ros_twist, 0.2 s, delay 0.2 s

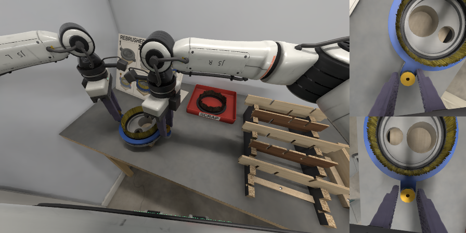R 390 59 97, 0 0 -100, 94 -35 0, 36. L 446 267 96, 0 0 -100, -93 -37 0, 36. Base. Head 5 49. Camera 147 7 446, 65 6 -76, 9 -100 0

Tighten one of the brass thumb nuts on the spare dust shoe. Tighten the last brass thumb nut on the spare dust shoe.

right_twist: {linear: {x: 0.000, y: 0.000, z: 0.000}, angular: {x: 0.00, y: 0.00, z: 2.06}}
right_gripper: {position: 0.036}
left_twist: {linear: {x: 0.004, y: 0.001, z: -0.004}, angular: {x: 0.00, y: 0.01, z: 2.11}}
left_gripper: {position: 0.036}
cmd_vel: {linear: {x: 0.000, y: 0.000}, angular: {z: 0.00}}
head: {pan: 0.00, tilt: 0.00}
